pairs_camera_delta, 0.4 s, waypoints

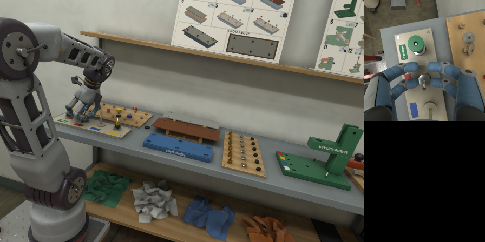R -402 -17 866, -47 77 43, 36 -28 89, 15, tips 18 -17 129, 18 14 128, -18 19 130, -18 -19 130. Base. Camera 379, 15 -92 -36

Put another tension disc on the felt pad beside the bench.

position x=-1 y=+4 z=+1 rotation rx=+0.2 ry=+0.0 rz=+0.0 grip=+1 thumb thumb_x=+0 thumb_y=+0 thumb_z=+1 index index_x=+0 index_y=+0 index_z=+0 middle middle_x=+0 middle_y=-5 middle_z=-2 ring ring_x=+0 ring_y=+5 ring_z=-2 | base forward=+0 left=+0 turn_left=+0.0
